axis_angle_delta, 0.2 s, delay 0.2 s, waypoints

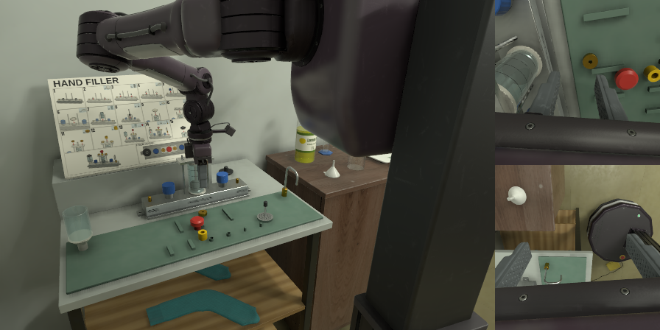R 420 -332 362, -1 0 -100, -96 -26 1, 110. L 472 237 116, 0 0 -100, -100 7 0, 40. Camera -404 382 531, 88 -28 -39, -31 -95 1

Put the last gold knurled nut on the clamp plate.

right position: -0.1 0.0 0.0
left position: -1.9 0.6 -4.0; rotation: 0.00 0.00 1.00 36.6
